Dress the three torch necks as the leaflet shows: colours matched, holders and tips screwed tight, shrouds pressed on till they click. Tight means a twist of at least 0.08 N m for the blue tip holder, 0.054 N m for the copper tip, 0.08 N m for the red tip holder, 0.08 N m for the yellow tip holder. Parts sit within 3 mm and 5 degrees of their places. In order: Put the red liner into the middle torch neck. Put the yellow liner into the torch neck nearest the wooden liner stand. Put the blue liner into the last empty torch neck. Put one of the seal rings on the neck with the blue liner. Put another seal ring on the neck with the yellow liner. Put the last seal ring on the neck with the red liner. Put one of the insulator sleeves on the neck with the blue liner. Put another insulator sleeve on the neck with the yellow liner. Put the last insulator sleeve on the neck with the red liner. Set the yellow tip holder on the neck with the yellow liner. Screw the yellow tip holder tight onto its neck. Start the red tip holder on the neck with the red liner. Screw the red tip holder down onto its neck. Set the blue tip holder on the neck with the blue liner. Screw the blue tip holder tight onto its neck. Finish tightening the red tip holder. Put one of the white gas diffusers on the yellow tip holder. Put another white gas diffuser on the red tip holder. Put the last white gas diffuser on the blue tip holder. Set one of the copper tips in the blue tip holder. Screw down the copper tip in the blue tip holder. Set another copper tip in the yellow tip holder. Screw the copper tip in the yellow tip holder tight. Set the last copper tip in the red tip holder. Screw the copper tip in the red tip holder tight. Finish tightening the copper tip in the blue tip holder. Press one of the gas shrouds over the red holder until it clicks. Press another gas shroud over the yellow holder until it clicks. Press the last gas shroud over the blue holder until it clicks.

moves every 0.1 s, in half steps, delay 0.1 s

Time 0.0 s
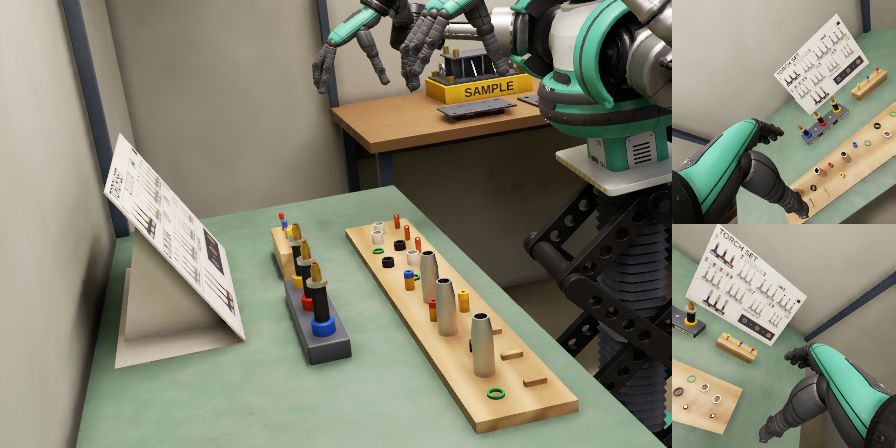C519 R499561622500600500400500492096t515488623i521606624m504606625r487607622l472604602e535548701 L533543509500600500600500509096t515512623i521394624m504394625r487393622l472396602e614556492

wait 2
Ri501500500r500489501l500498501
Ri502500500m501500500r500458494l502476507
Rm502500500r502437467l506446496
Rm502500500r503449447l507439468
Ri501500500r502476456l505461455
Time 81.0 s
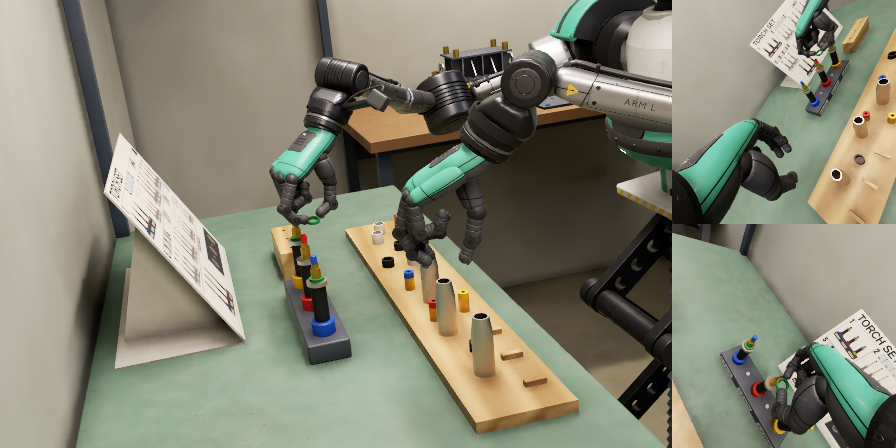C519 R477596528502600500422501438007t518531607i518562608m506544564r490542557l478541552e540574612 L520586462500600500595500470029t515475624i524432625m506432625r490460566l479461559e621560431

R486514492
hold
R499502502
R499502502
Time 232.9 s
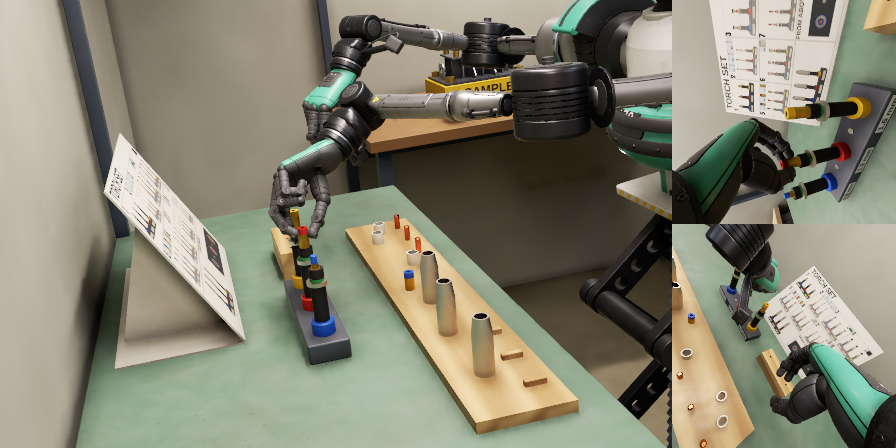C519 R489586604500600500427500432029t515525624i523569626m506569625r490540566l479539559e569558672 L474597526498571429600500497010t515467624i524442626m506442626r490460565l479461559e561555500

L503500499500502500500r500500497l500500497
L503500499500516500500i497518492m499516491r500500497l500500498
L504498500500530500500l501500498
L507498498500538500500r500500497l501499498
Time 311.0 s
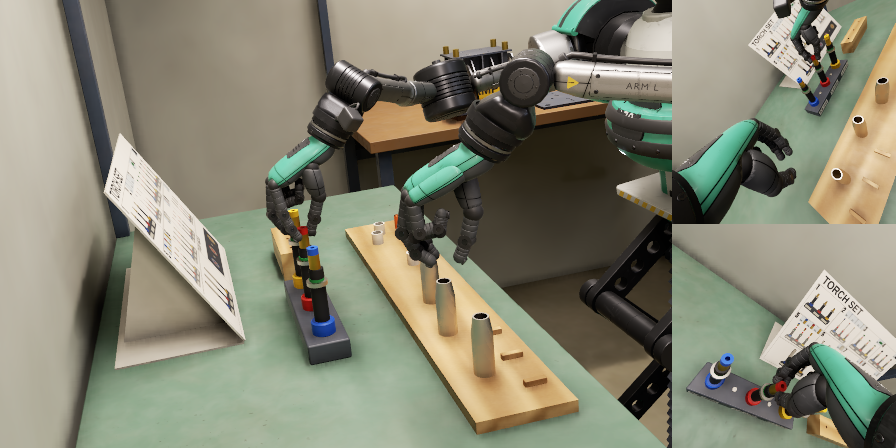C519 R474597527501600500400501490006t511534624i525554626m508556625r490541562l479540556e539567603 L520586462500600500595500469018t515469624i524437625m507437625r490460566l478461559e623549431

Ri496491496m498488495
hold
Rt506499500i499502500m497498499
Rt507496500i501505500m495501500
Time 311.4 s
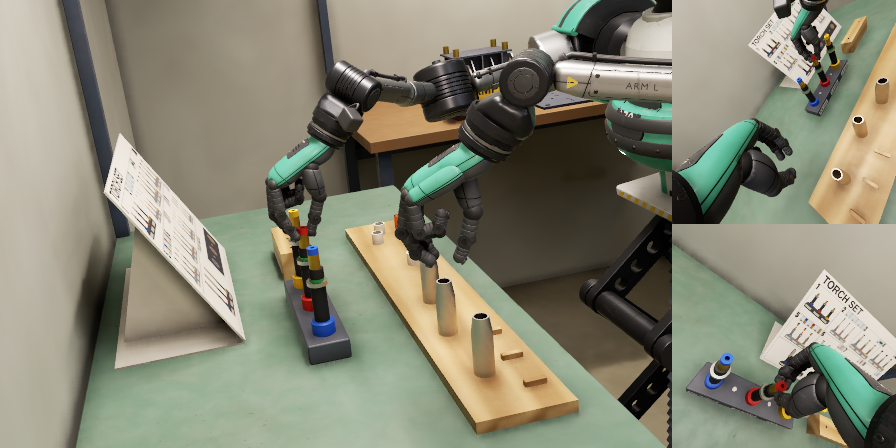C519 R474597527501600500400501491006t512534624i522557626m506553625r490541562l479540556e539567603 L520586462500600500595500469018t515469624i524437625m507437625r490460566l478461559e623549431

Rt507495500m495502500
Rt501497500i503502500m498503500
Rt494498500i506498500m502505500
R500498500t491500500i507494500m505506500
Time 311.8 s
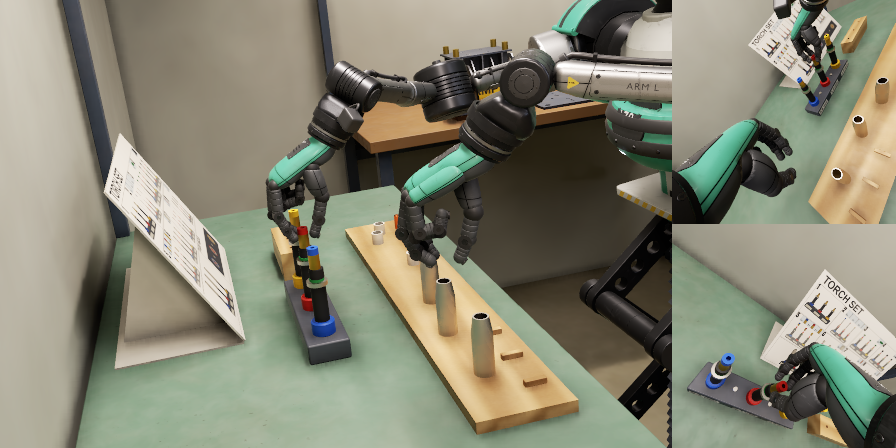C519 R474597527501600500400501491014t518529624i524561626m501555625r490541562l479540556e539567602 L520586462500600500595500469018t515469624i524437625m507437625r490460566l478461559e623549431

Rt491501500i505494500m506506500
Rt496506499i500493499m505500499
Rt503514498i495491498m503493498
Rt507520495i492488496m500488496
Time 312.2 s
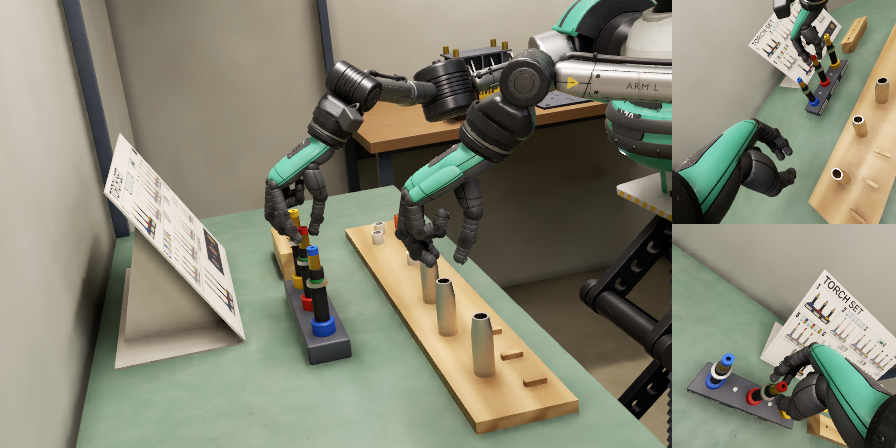C519 R474597527501600500400501491010t509532624i529553625m508560624r490541562l479540556e539567602 L520586462500600500595500469018t515469624i524437625m507437625r490460566l478461559e623549431

Rt511517496i494493498m498487495
hold
hold
Rt510517495i497493497
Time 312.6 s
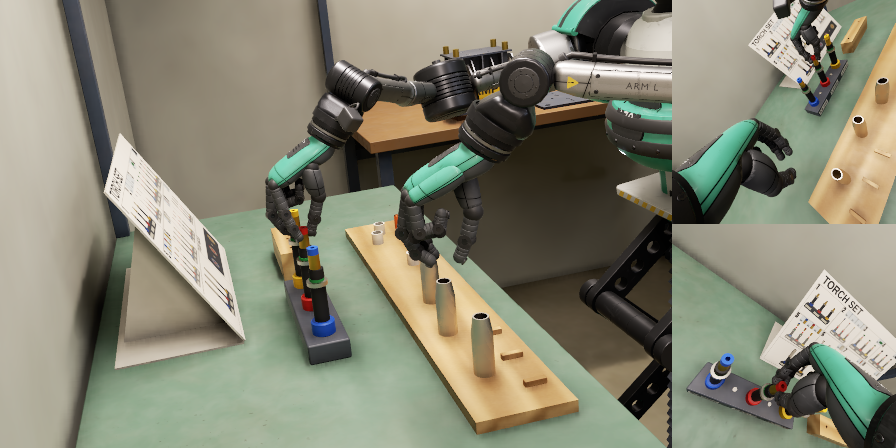C519 R474597527501600500400501491006t512534625i525553626m510557624r490541562l479540556e539566602 L520586462500600500595500469018t515469624i524437625m507437625r490460566l478461559e623549431

Rt509518494
Ri496493497
hold
Rt508518493i496493496m496488495
Ri497492496
Rt504519493i497489495m498492497
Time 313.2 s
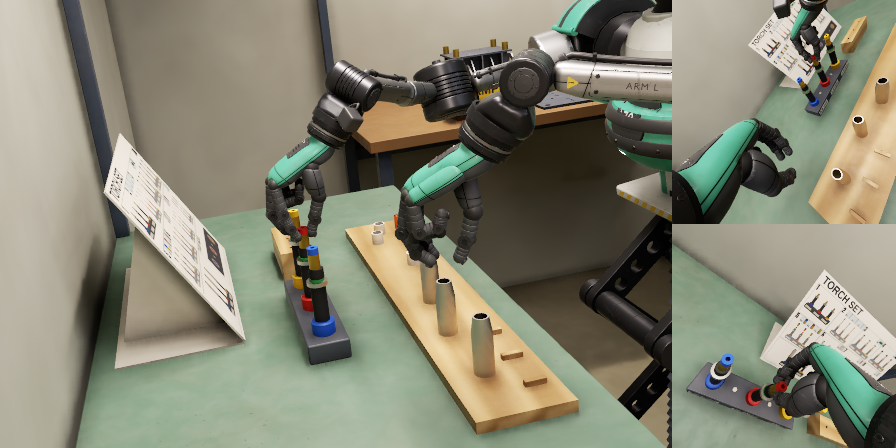C519 R474597527501600500400501491007t514533624i524555626m508556624r490541562l479540556e539566602 L520586462500600500595500469018t515469624i524437625m507437625r490460566l478461559e623549431

Rt502511497i499494498m499495498
Rt500500499i503501499m497500499
Rt500495500i504503500m496502500
Rt501495500i503504500m496502500
Rm498501500
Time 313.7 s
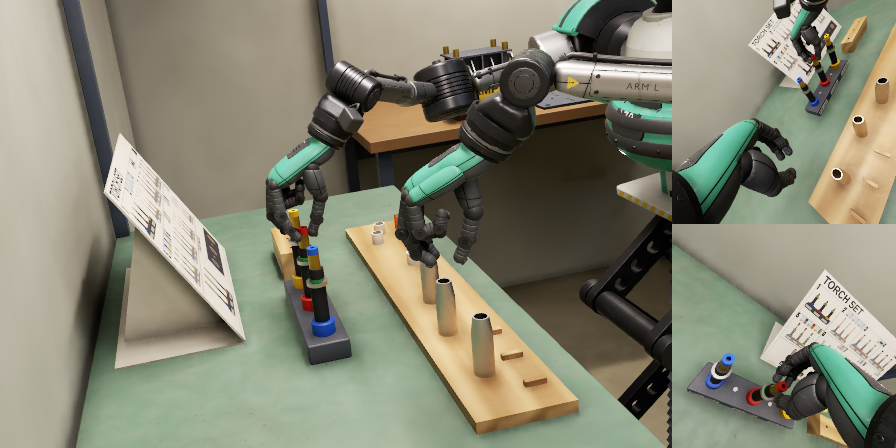C519 R474597527501600500400501491011t513531624i527556625m505557624r490541562l479540556e539567602 L520586462500600500595500469018t515469624i524437625m507437625r490460566l478461559e623549431

Rt502499500
hold
Rt499500500m500501500
Rt500501500i498503500m502504501r500500502l500500502
Rt501500500i498505500m502506501r500499503
Rt502502501i498504500m502504501r500499503
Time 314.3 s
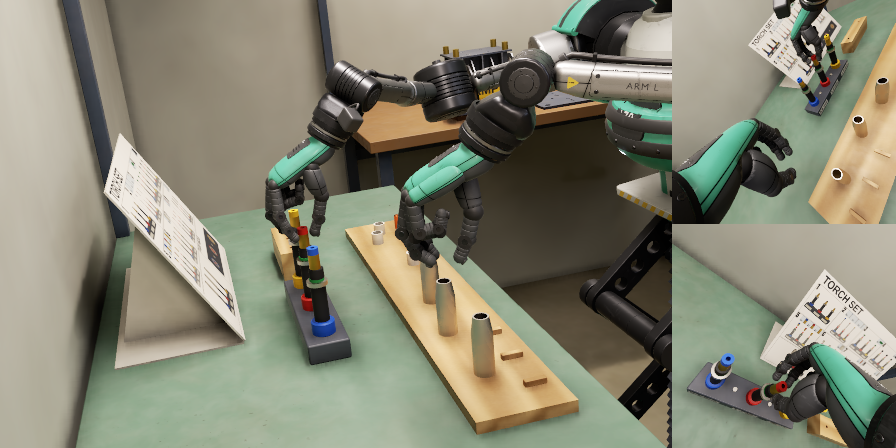C519 R474597527501600500400501491016t513529624i527559626m504559625r490541563l479540556e539567602 L520586462500600500595500469018t515469624i524437625m507437625r490460566l478461559e623549431

R500500500499494502500t501500500i498504500m502503500r500500502l500500502
R501498498499484502500
R501498496499478502500
R503498493500476500500
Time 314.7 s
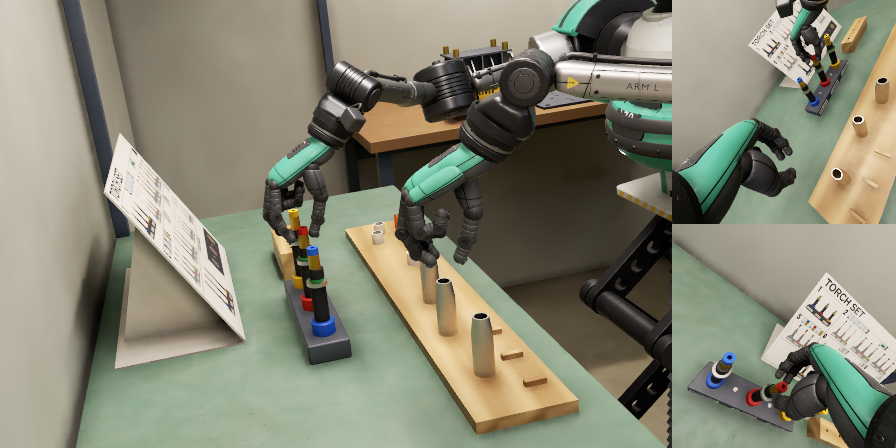C519 R474597526500600500401500486020t515529624i524565626m506564625r490540566l479540559e539567603 L520586462500600500595500469018t515469624i524437625m507437625r490460566l478461559e623549431

R504500495500482500500l500499500
hold
hold
R500498500i500498500m500499500
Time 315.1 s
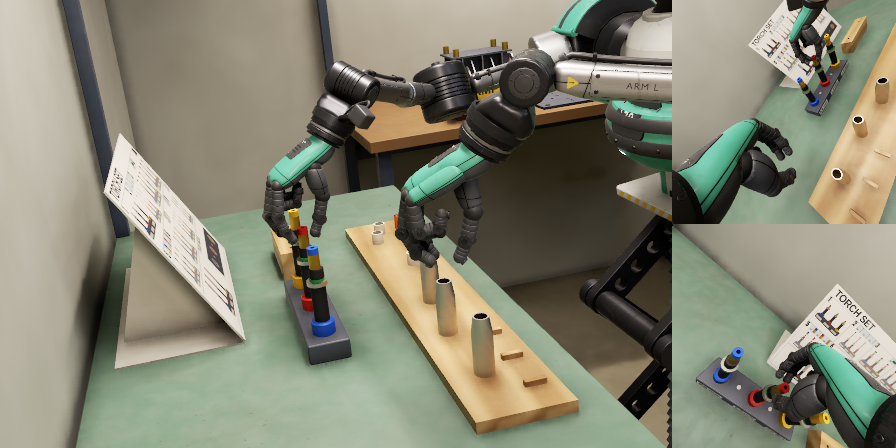C519 R475597525500600500404500474021t515529624i524565626m507565625r490540566l478539559e539568605 L520586462500600500595500469018t515469624i524437625m507437625r490460566l478461559e623549431

Rt500504500i500494500m500495500
hold
Ri500494500m500495500
Rt500503500i500494500m500495500
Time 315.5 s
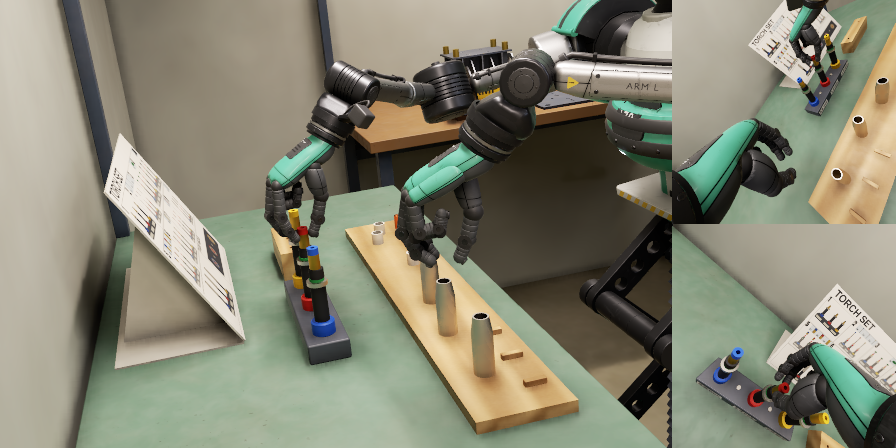C519 R475597525500600500404500474013t515532624i524560626m507560625r490540566l478539559e539568605 L520586462500600500595500469018t515469624i524437625m507437625r490460566l478461559e623549431

Rt500499500i500494500m499500500
Ri500494499
Rt501508498i499496498m499495498
Rt502522493i497491496m500488495r500500497l501501498
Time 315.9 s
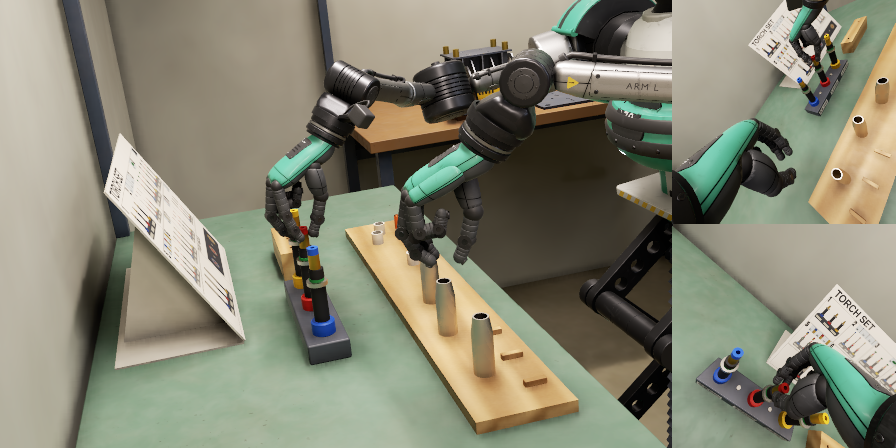C519 R474597525500600500404500474010t515532624i524553625m506560626r490540566l478539559e539568605 L520586462500600500595500469018t515469624i524437625m507437625r490460566l478461559e623549431

Rt504532486i496488494m499483492
Rt503531485i497488494m499483491r500500497l501501497
R499500502500506500500t500526487i499492496m499481490r500500497
R499498504500514500500t500524487i499488494m501483491r500500497l500500498
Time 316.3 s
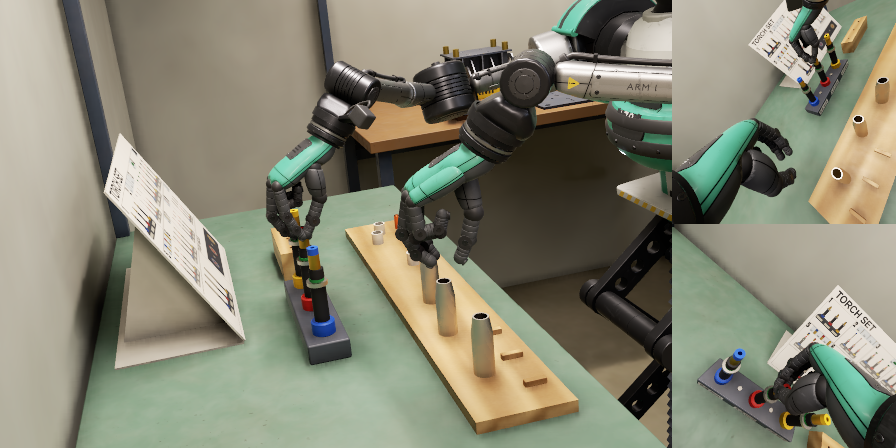C519 R475597525500600500404500474000t520543621i522550624m504557625r490540563l479540557e539568605 L520586462500600500595500469018t515469624i524437625m507437625r490460566l478461559e623549431

R500498506500518500500t499522489r500500497l500500498
R504498506500518500500t499522489m497484492r500500497l500500498
R505498504500514500500i492487495l500501498
Rt499521489i491485494m496484492r500501497l500501498
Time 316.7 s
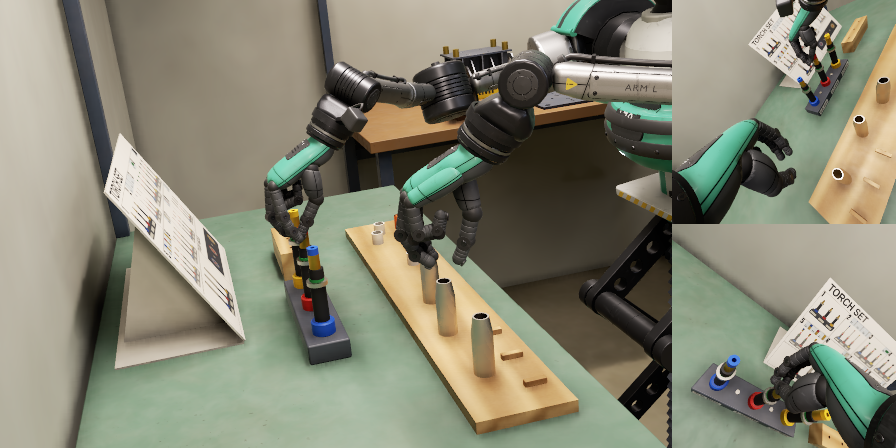C519 R474597525499600499401499485000t521547620i528551624m508555624r490540559l479540554e539567603 L520586462500600500595500469018t515469624i524437625m507437625r490460566l478461559e623549431

Rt499521489m497483492l500501498
Ri494481492l500501498
Ri497479491m499483491r499501499
R507500511503510499500m498482490
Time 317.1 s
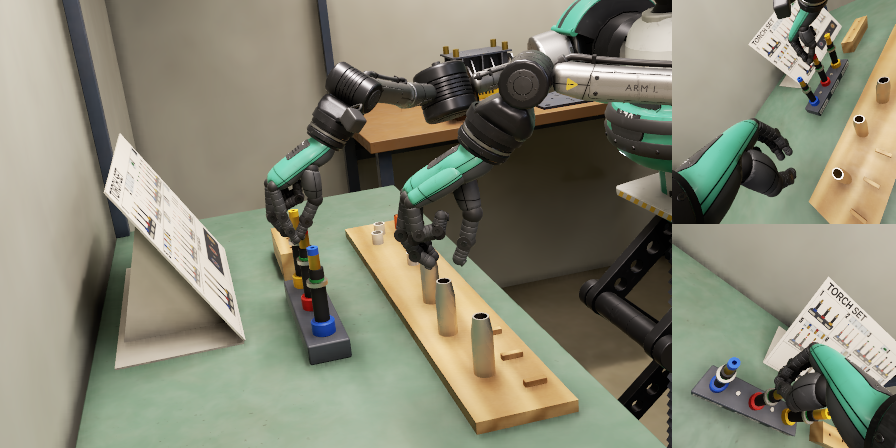C519 R474597524499600499401499487000t519548621i523554626m506555625r490541557l478541552e539567602 L520586461500600500595500469018t515469624i524437625m507437625r490460566l478461559e623549431

R508500514503520499500t501522488i495479491r499501499
R508500514503526497500r500501499e502490490
R510500514501528496500
R510500514501522498500m497481490
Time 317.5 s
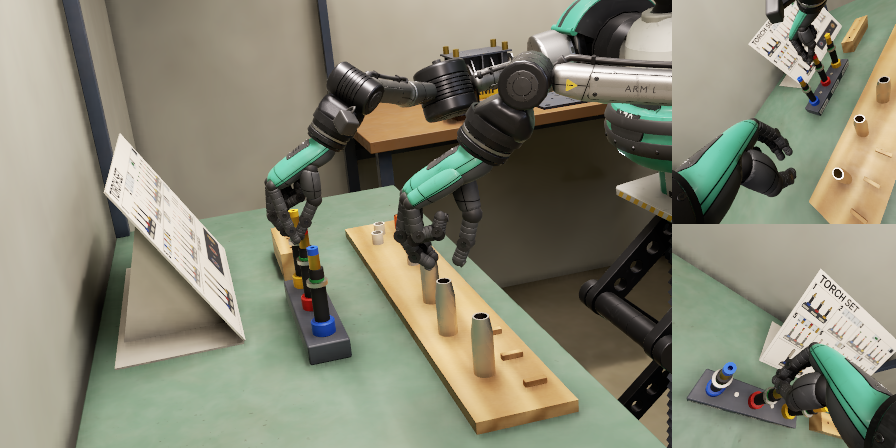C519 R474597525500600500400500500000t520548621i526553627m508555626r490542556l478542551e539566600 L520587461501600500595500469018t515469624i524437625m507437625r490460566l478461559e623549431

Rt500523487
Rm497480489r500501500
Rm499479489
R505496504500500500500
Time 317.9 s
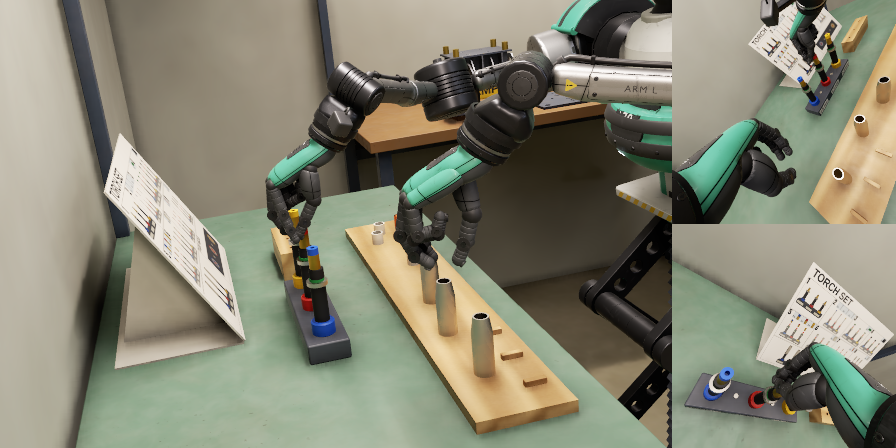C519 R474597525500600500400500507000t521548621i526554627m506556626r490543556l478542551e540565598 L520586461500600500595500469018t515469624i524437625m507437625r490460566l478461559e623549431

hold
hold
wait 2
R510498512501506498500t500512494i496489496m499489495
R511500515503510497500t501500500i500500501m500499500
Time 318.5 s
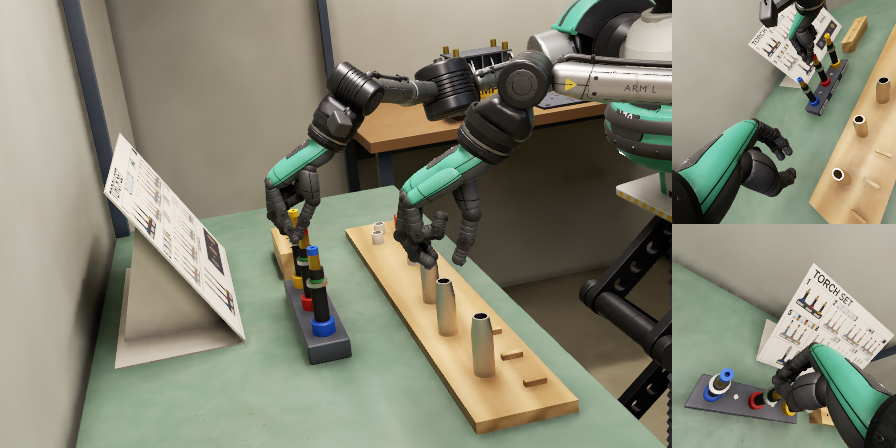C519 R473597525499600500400499506000t520548621i526553627m506555627r490543556l478542551e540565597 L520586462500600500595500469018t515469624i524437625m507437625r490460566l478461559e623549431

R511500515t499498500i500502501m500501500
R510500512501504498500t498496500i500501500m500501499
Rt496494500i499500500m500500499
Rt495492501i499502500m500501499
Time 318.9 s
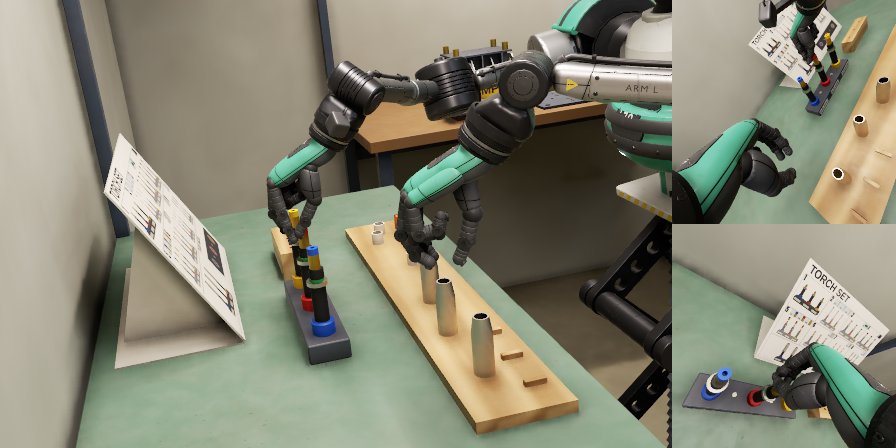C519 R474597526500600501401500511000t524550620i527559628m506559628r490543556l478542551e540565597 L520586461500600500595500469018t515469624i524437625m507437625r490460566l478461559e623549431

Rt491481504i499506499m500506499r500498503l500498502
Rt488473505i499506499m500509498r500499503l501497503
Rt485468506i498506498m500506498r500498506l501498505
Rt484470504i498503499m500502499r500500504
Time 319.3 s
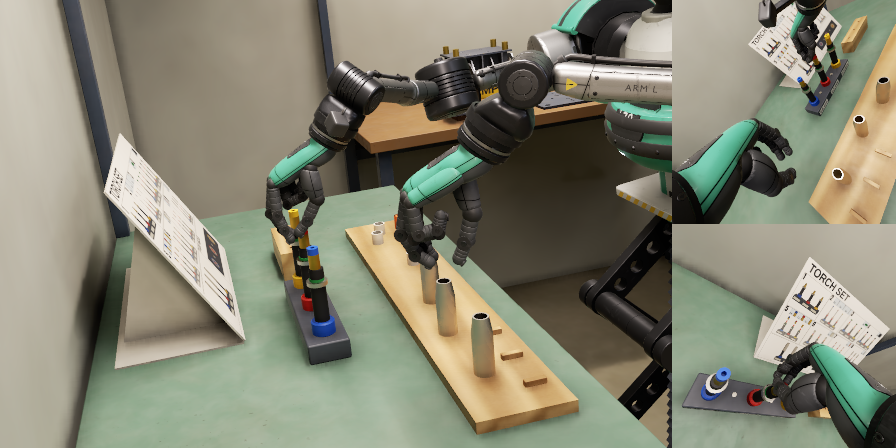C519 R474597526501600500401501511007t524542620i526564627m506564626r490542558l478540553e540565597 L520586462500600500595500469018t515469624i524437625m507437625r490460566l478461559e623549431

R501500503500498500500t496493501m500499500r500499503l500500503
R500500500500494500500t502507501i499500500r500500502
R499500497500492500500t505512500i499499499r500500502l500500502
Rr500500502
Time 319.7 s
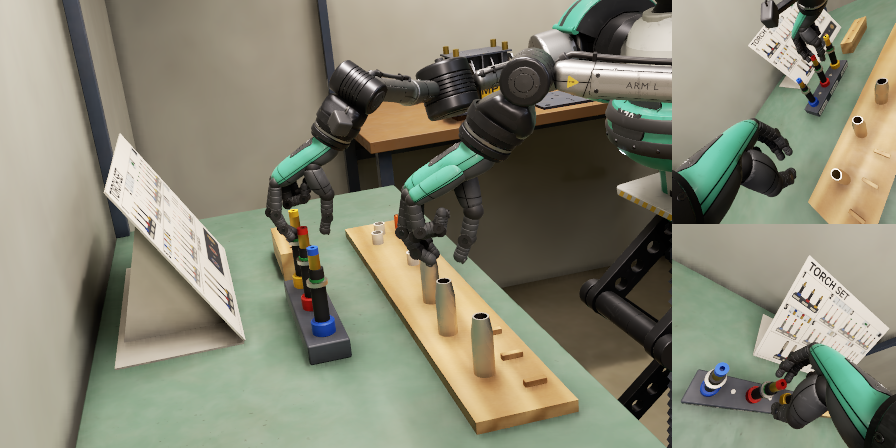C519 R475597527501600501400501509032t511520624i524567626m506566625r490541563l479539557e540565598 L520586462500600500595500469018t515469624i524437625m507437625r490460566l478461559e623549431

Rt502504500r500500502l500500502
R502498501
Rr500499501
R500500500500472500500r500499501
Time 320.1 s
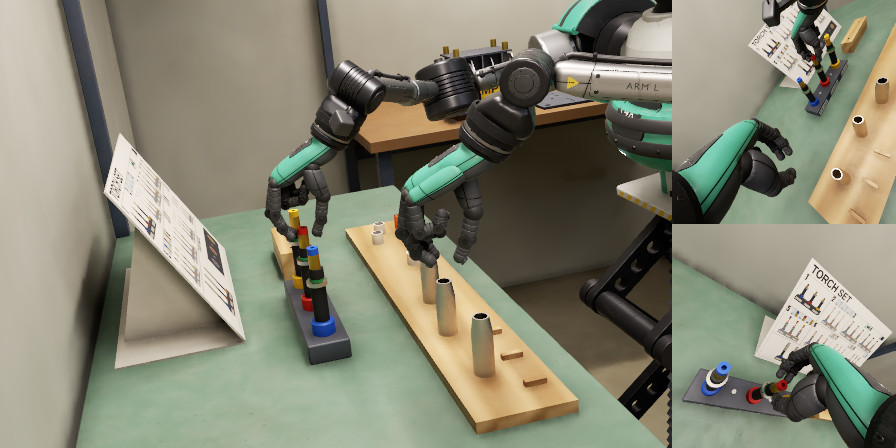C519 R475597527501600501400501507023t515528624i523566625m506566625r490541565l478539559e540565598 L520586462500600500595500469018t515469624i524437625m507437625r490460566l478461559e623549431

R500500500497428501500
R499500504497398501500
R499498504497388501500t500501500i500501500e498512555
R499498502498388499500t500505500i500496500m500495500
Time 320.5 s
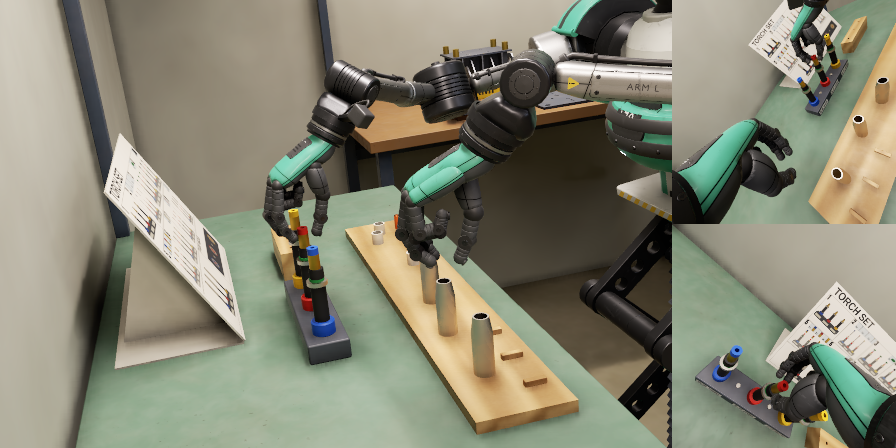C519 R475597526500600501406501465022t515528625i523566625m506566625r490540566l478539559e539568607 L520586462500600500595500469018t515469624i524437625m507437625r490460566l478461559e623549431

R500498500498390499500t500505500
R501498498496414500500t500505500m500495500
R501498498496456500500t500505500i500496500m500495500
R502500501498504499500t500503500i500496500m500495500
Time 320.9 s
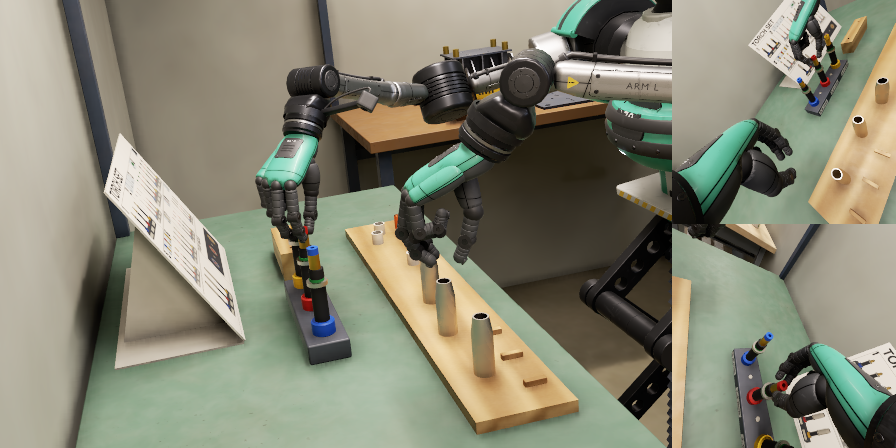C519 R475597527500600500454500411014t515533625i523562625m506561625r490540566l478539559e539568608 L520586462500600500595500469018t515469624i524437625m507437625r490460566l478461559e623549431

R499498502500542500500t500500499i500496500m500495500
R500500500500572500500i500496500m500500499
R501500498502596501500t500503499i500501500m500498499
R503500499502608501500t502516496i499496498m500494497r500500499l501500499e497484484
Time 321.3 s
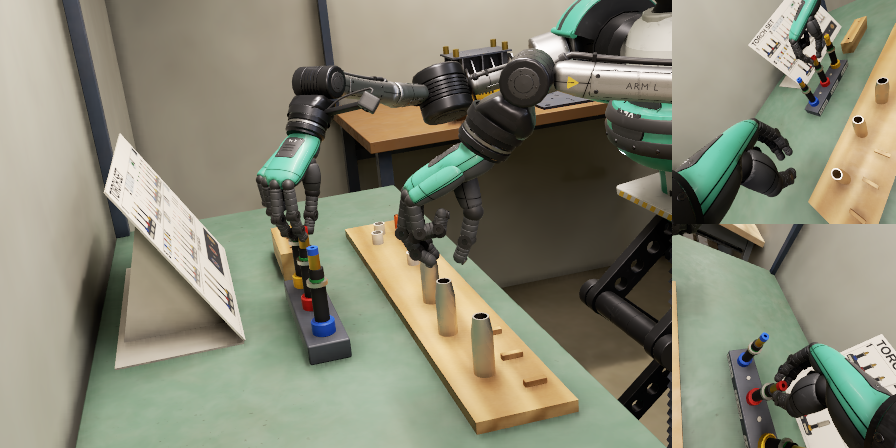C519 R475597527500600500435500424010t515533624i523558625m506558626r490540566l478539559e539569610 L520586462500600500595500469018t515469624i524437625m507437625r490460566l478461559e623549431

R501498498500612500500t503527490i498490495m499487494r500500497l501500497
R501498498500608500500t505532485i497485493m499483491
R499498497502600501500t505531486i498486494m499483491r500500497
R498498499502574501500t508530486i498488495r500500497l501501497
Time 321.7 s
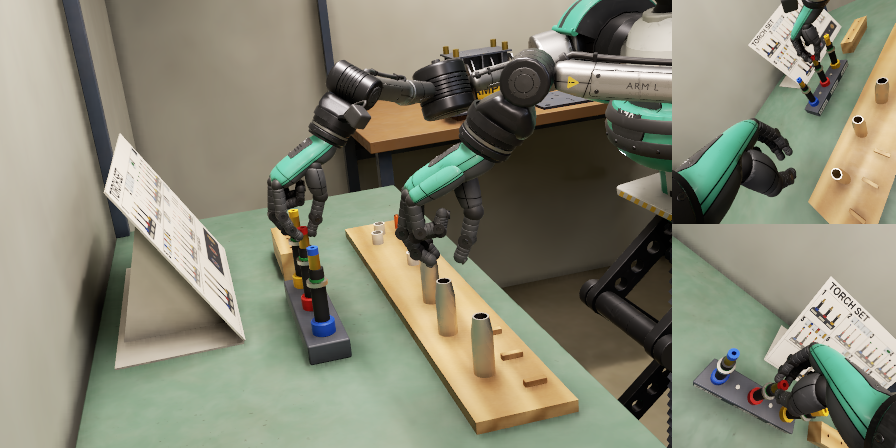C519 R475597526500600499400500491005t512537624i523556624m505559626r490540564l479539557e539566603 L520586462500600500595500469018t515469624i524437625m507437625r490460566l478461559e623549431

R499498502502538501500i498490496m500482491
Rt512529486r500500497
Rt513529486m500482490r500500497l500500498
hold
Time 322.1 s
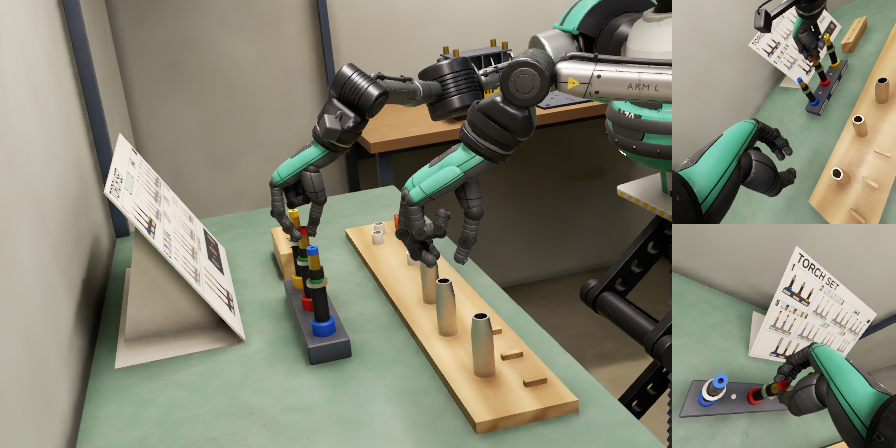C519 R475597527500600500403500525004t509538623i524555624m507558626r490540560l479540554e540565594 L520586462500600500595500469018t515469624i524437625m507437625r490460566l478461559e623549431

R499498497500508500500i496487495r500501498l500500498
R498496495501524498500
R498496495499536497500t512530486r499501499l500501499e512476457
R498496493498538499500e513464454
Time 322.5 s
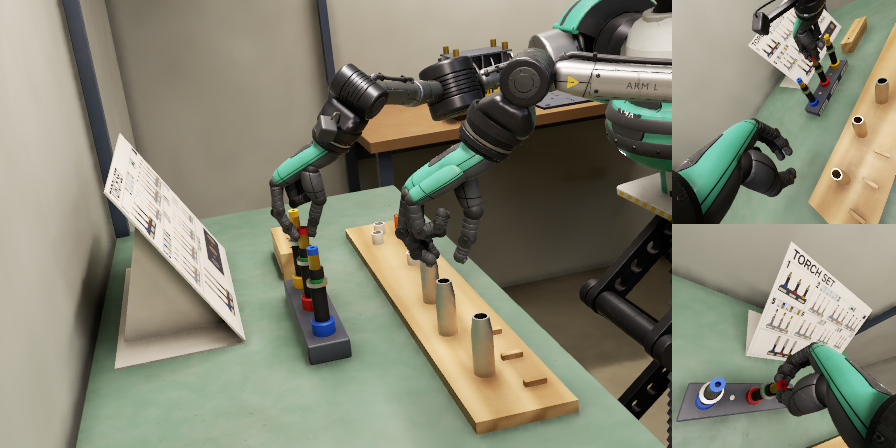C519 R475597527500600501405500532005t510537623i523557625m509558626r491541558l479540552e541564591 L520586462500600500595500469018t515469624i524437625m507437625r490460566l478461559e623549431

R500496494500530500500t515530486i498486494m496482490r499501499l500501499
R500496494500516500500
Rt518531485r500501499l500501499
Ri496485494m501492496r500501499
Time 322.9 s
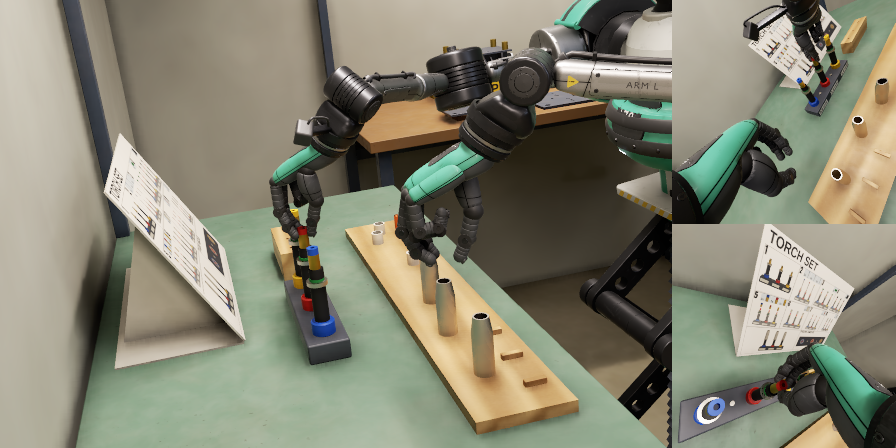C519 R475597527500600500414500552001t509538623i524557625m504552623r490541557l478541551e543559584 L520586462500600500595500469018t515469624i524437625m507437625r490460566l478461559e623549431

hold
R498502499500500500500
Rt515529486i497482492m501496498r500501500
hold
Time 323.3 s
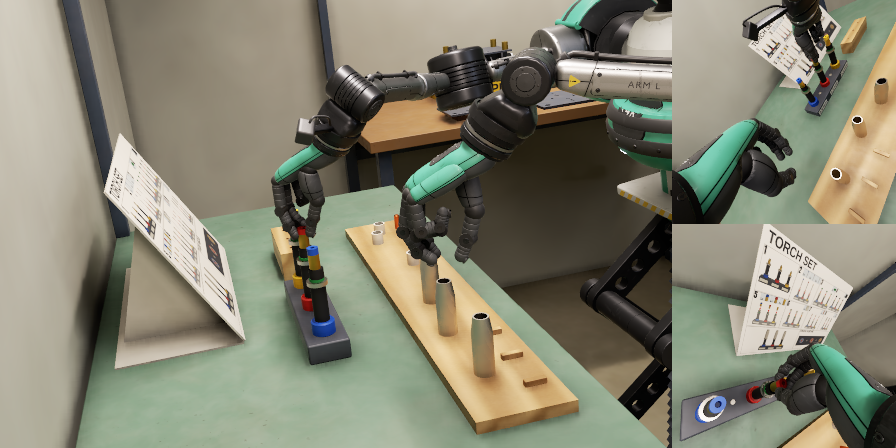C519 R475597526500600500414500552000t515539623i523560626m505547621r490542556l478542551e543559584 L521586462500600500595500469018t515469624i524437625m507437625r490460566l478461559e623549431

Rt511528486i497480491m500495497
hold
hold
R493500495501504498500t505515495i496491497m500499499
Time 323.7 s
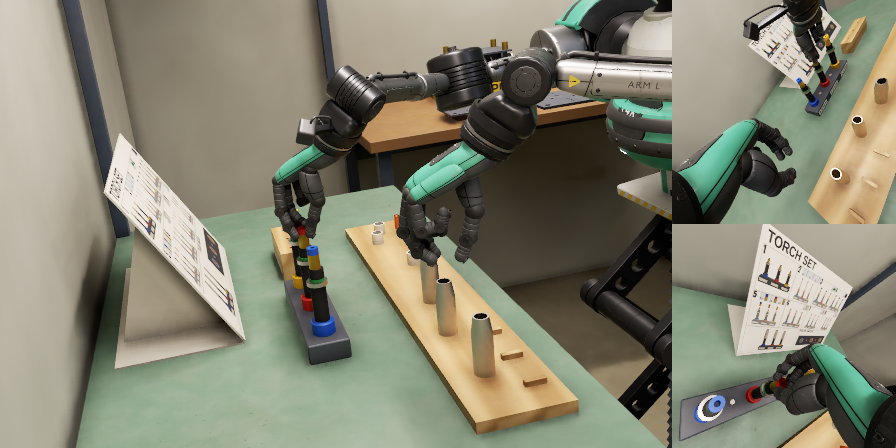C519 R475597526500600500414500552000t516539623i527558625m505546620r490543556l478542551e543559585 L521586462500600500595500469018t515469624i524437625m507437625r490460566l478461559e623549431

R491498496498506499500t500499500i499502501m501500500
R491498496498506499500t500499500i500503501m501501501
Rt501499499i500503500m500502500
Rt501500500i499503500m500504501
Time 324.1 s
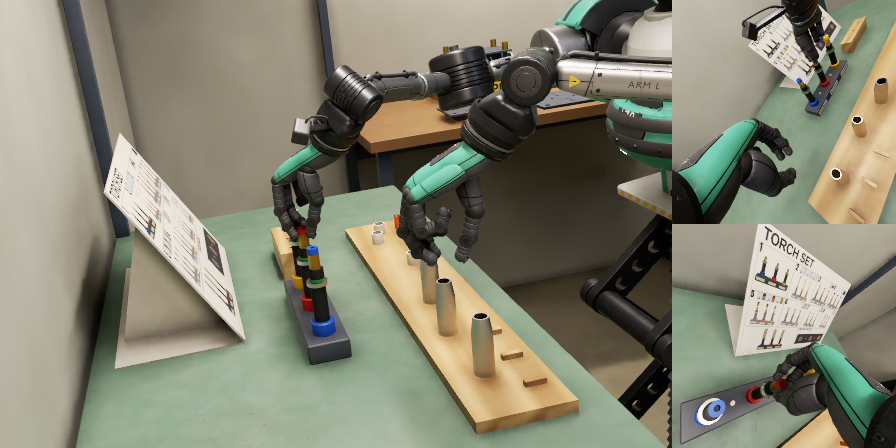C519 R475597527500600500417500555002t515536624i526559626m505546620r490543556l478542551e544559583 L521586462500600500595500469018t515469624i524437625m507437625r490460566l478461559e623549431

R495500492500498500500t501499500i499504500m500505501
R496498494t501494500i499507500m500516504r500498503l500499503
Rt501492500i499504500m501520505r500497504
R494500493t500494500m502523505r500498506l501498506
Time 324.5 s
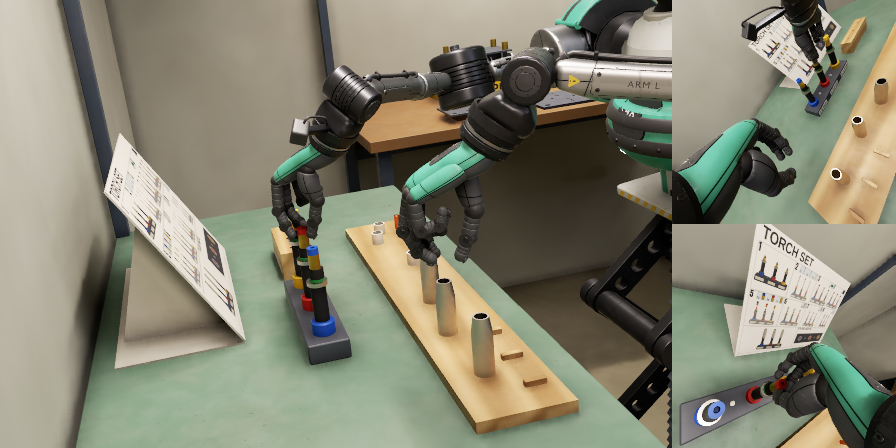C519 R475597527500600500417500555008t516533624i525564626m505549620r490542557l478542551e544559583 L521586462500600500595500469018t515469624i524437625m507437625r490460566l478461559e623549431

Rt499498500i499499500m502513503l500499504
R500500500500496500500m501501501l500500503e497492507
R502498501500492500500m500496500r500500502l500500502e496490516
R501498503m500495500r500500502
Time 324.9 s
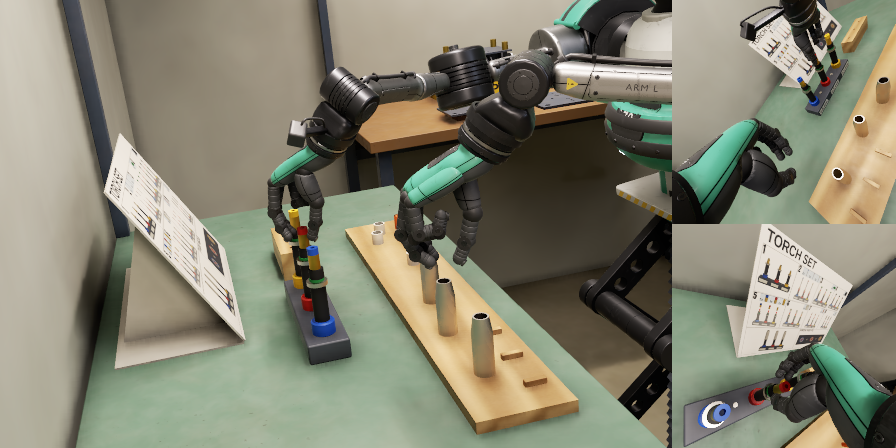C519 R474597525500600500416500554025t515528624i524566626m507571626r490540563l478540557e544558582 L520586462500600500595500469018t515469624i524437625m507437625r490460566l478461559e623549431

R502498501500496500500r500500502
Rr500500502l501500501
R500500500
R500498500
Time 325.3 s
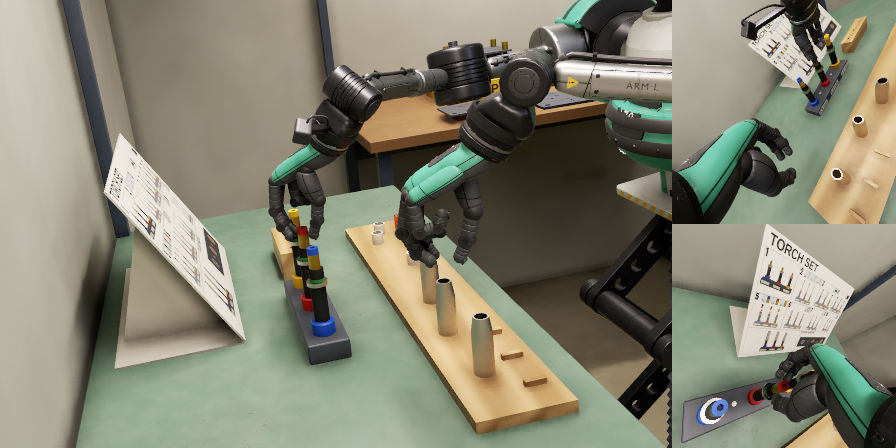C519 R474597526500600500414500551022t515528624i524565626m507566626r490540565l478540558e543557584 L520586462500600500595500469018t515469624i524437625m507437625r490460566l478461559e623549431

R500484500l500499501
R501468503e498472499
R502460505e498462506
R503462514500498500500t500497501i500503500m500503500e494466521
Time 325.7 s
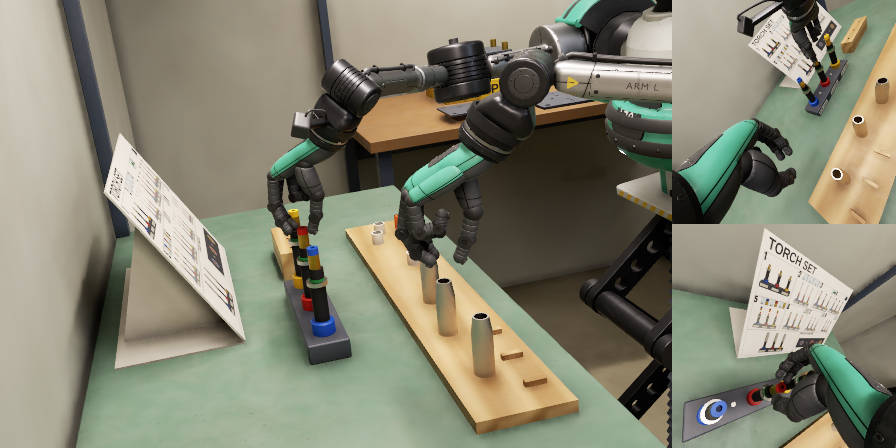C519 R474594526500600500414500551022t515528624i524565626m507566626r490540566l479539559e543555584 L520586462500600500595500469018t515469624i524437625m507437625r490460566l478461559e623549431

R511478534500492500500e481484557
R519496556500486500500t500497500
R527510581501484498500
R532514596499484497500
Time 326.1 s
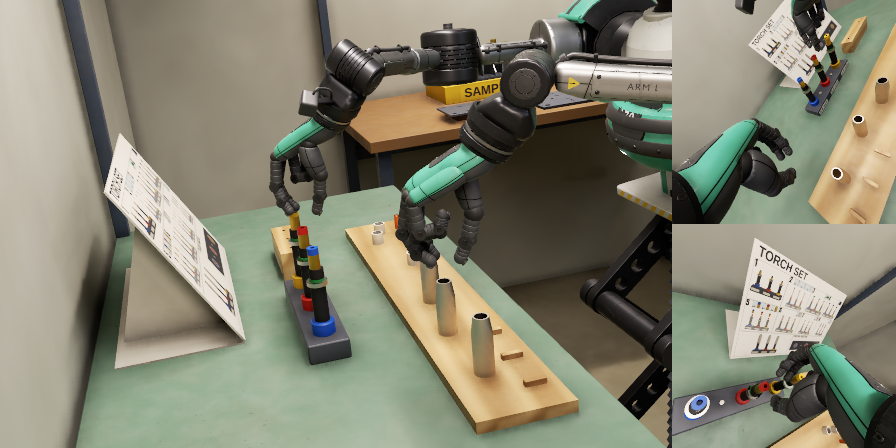C519 R476589532500600500412500547028t515525625i524568626m507568626r490540566l479539560e540551595 L520586462500600500595500469018t515469624i524437625m507437625r490460566l478461559e623549431

R536520603499484497500
R538522604501484498500e509516629
R536522603501484498500e520512623
R536524603501484498500e531512621
